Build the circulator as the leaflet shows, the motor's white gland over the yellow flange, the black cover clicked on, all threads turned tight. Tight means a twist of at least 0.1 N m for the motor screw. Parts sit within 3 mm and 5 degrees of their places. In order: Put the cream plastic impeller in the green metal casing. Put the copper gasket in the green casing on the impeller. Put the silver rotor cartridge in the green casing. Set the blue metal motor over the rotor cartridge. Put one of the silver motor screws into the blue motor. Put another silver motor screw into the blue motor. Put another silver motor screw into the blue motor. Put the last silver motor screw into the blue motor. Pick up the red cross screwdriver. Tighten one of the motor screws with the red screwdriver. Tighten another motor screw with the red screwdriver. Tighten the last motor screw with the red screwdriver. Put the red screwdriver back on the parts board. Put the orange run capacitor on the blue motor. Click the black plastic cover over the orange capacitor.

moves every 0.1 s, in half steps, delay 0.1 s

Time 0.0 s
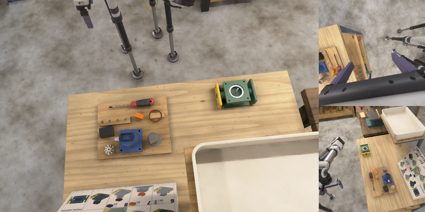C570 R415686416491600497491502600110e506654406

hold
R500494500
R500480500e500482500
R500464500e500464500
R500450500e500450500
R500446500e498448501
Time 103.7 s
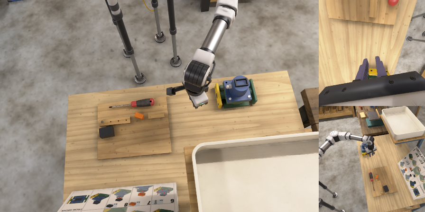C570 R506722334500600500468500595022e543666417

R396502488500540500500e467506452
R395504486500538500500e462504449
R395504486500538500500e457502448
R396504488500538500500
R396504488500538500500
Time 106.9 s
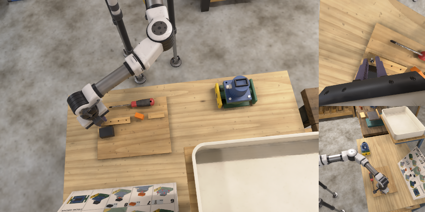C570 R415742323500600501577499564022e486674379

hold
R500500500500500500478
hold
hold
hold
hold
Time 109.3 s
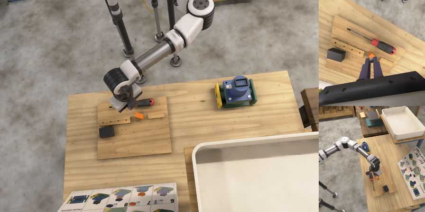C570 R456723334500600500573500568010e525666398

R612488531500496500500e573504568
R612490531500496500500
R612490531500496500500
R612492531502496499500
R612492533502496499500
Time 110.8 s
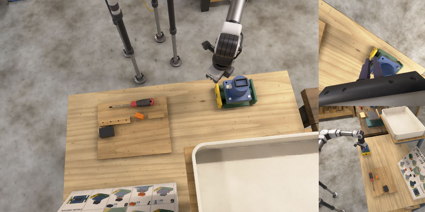C570 R540722357500600500565500576010e556667447

R535518504499498498500
R519514501
hold
hold
hold
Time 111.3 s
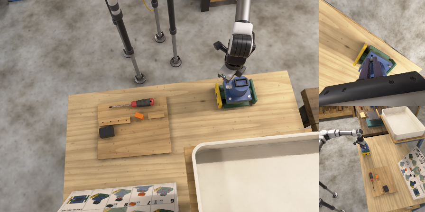C570 R547725358500600500564500576010e556668449

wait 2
R500502500
hold
R500504500
R499508498
R500512500
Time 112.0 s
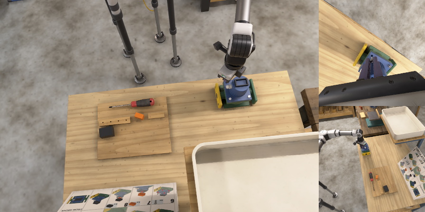C570 R547726358500600500564500576010e556669449

R500514500
R500512500
R498512501
R498512501
R500512500
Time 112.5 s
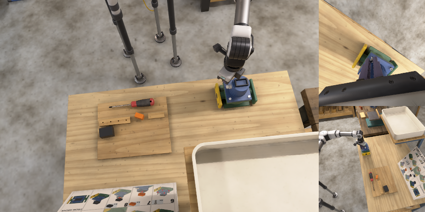C570 R547729358500600500564500576010e556670449

R500512500
R500512500
R500512500
R500512500
R500512500
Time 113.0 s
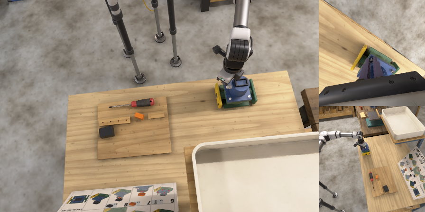C570 R547732358500600500564500576010e556672449

R500510500
hold
hold
R500500500
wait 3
R500500500500500500510
R500500500500500500507
hold
hold
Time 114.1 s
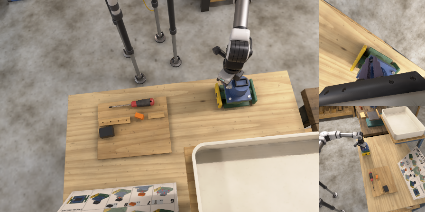C570 R547733358500600500564500576010e556672449

hold
hold
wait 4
R500498500
R500492500
R498484501
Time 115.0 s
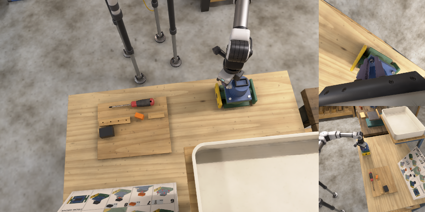C570 R547732358500600500564500576017e556672449

R494476500500500500529
R485474500503496503500
R475474499506494507500
R457480494510488512500
R439486491512484517500
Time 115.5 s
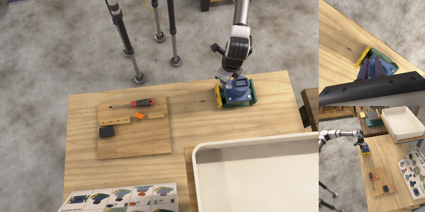C570 R542726358496600503561500579029e556669446

R426494489515480521500
R419498489516478524500
R414502486514476527500
R414504486512476528500
R414506484512476528500
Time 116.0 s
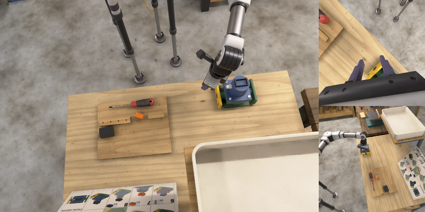C570 R521726355474596513544500590046e553673437

R416508484512476528500
R416510484511478528500
R416508484509478529500
R415508482507476529500
R415510482507476529500
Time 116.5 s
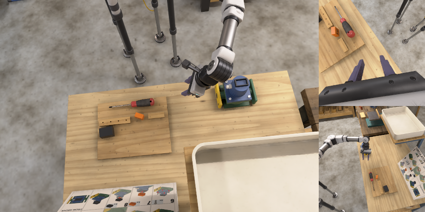C570 R500728351449585514525500597046e549683431

R417514481505476530500
R417516481503476530500
R419518481501476531500
R423518481501478531500
R430516483502480527500
